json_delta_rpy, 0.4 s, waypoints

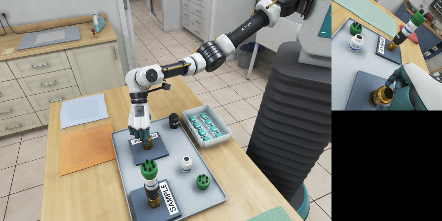R 547 -487 73, 0 0 -100, 84 54 0, 26, tips 15 18 124, 15 75 126, 6 44 74, -10 40 66, -21 39 59. Base. Camera 970 -123 656, -65 -42 -64, -51 86 -5

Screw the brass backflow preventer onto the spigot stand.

{"arm": {"position": {"x": 0.2, "y": -0.6, "z": -0.2}, "rotation": {"roll": 0.1, "pitch": 0.1, "yaw": -0.5}, "grip": 0.28, "thumb": {"thumb_x": 0.1, "thumb_y": -0.1, "thumb_z": 0.0}, "index": {"index_x": -0.1, "index_y": -0.1, "index_z": 0.0}, "middle": {"middle_x": 0.0, "middle_y": 0.0, "middle_z": -0.7}, "ring": {"ring_x": -0.1, "ring_y": 0.0, "ring_z": -0.2}, "little": {"little_x": 0.3, "little_y": 0.0, "little_z": 0.0}}, "base": {"forward": -0.4, "left": 0.3, "turn_left": 0.0}}
